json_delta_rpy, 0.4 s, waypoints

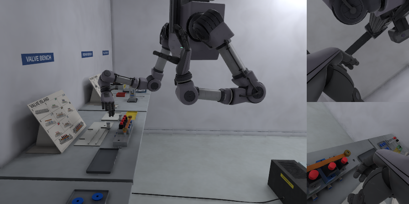R 416 -260 142, 0 0 -100, -11 99 0, 34, tips 15 22 124, 23 71 125, 5 72 125, -11 40 66, -27 38 59. L 244 277 573, 76 -17 62, 61 -13 -78, 96, tips 15 12 123, 26 -105 124, 5 -106 125, -16 -106 122, -40 -102 103. Base. Camera 519 1078 545, -27 -93 -24, -96 27 1

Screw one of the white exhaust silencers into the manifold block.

{"right": {"position": {"x": -0.4, "y": -0.2, "z": -0.1}, "rotation": {"roll": -0.1, "pitch": 0.0, "yaw": -0.1}, "grip": 0.35, "thumb": {"thumb_x": 0.1, "thumb_y": 0.1, "thumb_z": 0.0}, "index": {"index_x": 0.5, "index_y": 0.0, "index_z": 0.0}, "middle": {"middle_x": 0.0, "middle_y": -0.6, "middle_z": -0.1}, "ring": {"ring_x": -0.2, "ring_y": 0.0, "ring_z": 0.1}, "little": {"little_x": -0.1, "little_y": 0.2, "little_z": 0.2}}, "left": {"thumb": {"thumb_x": 0.0, "thumb_y": -0.1, "thumb_z": 0.0}, "index": {"index_x": 0.0, "index_y": 0.1, "index_z": 0.0}, "middle": {"middle_x": 0.0, "middle_y": 0.1, "middle_z": 0.0}}, "base": {"forward": 1.2, "left": -10.7, "turn_left": 0.0}}
